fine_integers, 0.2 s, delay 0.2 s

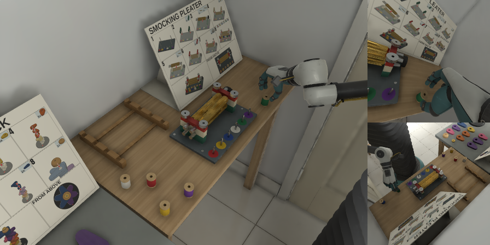R 329 -498 68, 9 -14 -99, 49 -86 16, 41, tips 15 19 124, 24 75 126, 6 75 125, -10 40 66, -22 39 59. Base. Camera 536 402 789, 6 -70 -71, -99 -12 3
32886,-49769,6791,28867,7609,835,4057,1480,1909,12410,2381,7452,12570,606,7480,12511,-999,4032,6602,-2168,3920,5946,0,0,0

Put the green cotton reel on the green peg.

32751,-50822,4496,28741,7730,648,4070,1462,1889,12409,2378,7458,12568,603,7486,12507,-1000,4033,6617,-2121,3901,5944,0,2,0
